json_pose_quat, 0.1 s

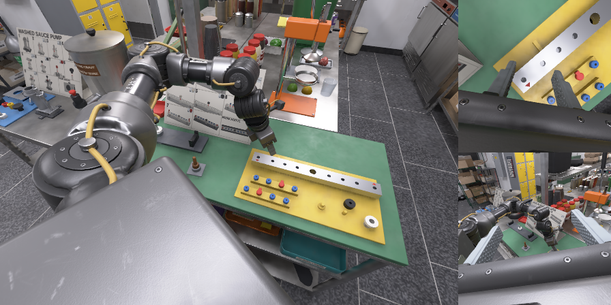R 325 12 581, 20 97 -10, 97 -19 15, 110. L 518 342 114, 38 -15 -91, -38 -93 -1, 58. Base. Head 50 49. Camera 101 60 629, 42 50 -75, 76 -64 0
{"right": {"position": [0.325, 0.012, 0.581], "rotation": [0.383, -0.541, -0.510, -0.549], "gripper": 0.110}, "left": {"position": [0.518, 0.342, 0.114], "rotation": [0.037, 0.960, -0.189, 0.203], "gripper": 0.058}, "base": [0.000, 0.000, 0.000], "head": [0.870, 0.852]}

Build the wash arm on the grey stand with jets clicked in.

{"right": {"position": [0.325, 0.011, 0.581], "rotation": [0.383, -0.540, -0.510, -0.549]}, "left": {"position": [0.546, 0.290, 0.104], "rotation": [0.054, 0.939, -0.291, 0.174]}}
